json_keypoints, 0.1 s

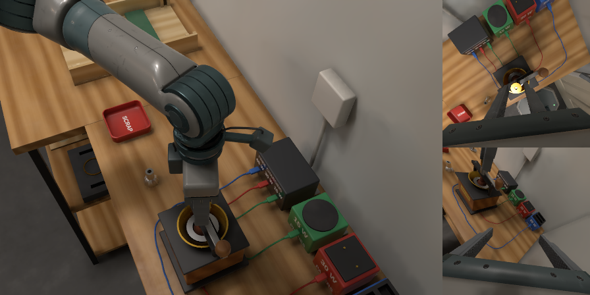R 579 -232 164, 71 31 -63, 65 -64 42, 128. L 612 22 188, 0 0 -100, -31 -95 0, 43. Camera 503 -313 831, 23 55 -80, 93 -36 2
{"right": {"points": [494.0, -268.9, 240.1, 531.0, -184.6, 133.3, 627.2, -278.7, 194.9]}, "left": {"points": [612.8, 22.1, 308.3, 602.8, -7.5, 188.3, 622.1, 52.1, 188.4]}}

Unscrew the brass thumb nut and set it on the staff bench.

{"right": {"points": [493.8, -268.7, 240.2, 530.9, -184.4, 133.4, 627.0, -278.5, 195.2]}, "left": {"points": [613.2, 21.9, 303.8, 603.5, -7.8, 183.8, 622.8, 51.8, 183.8]}}
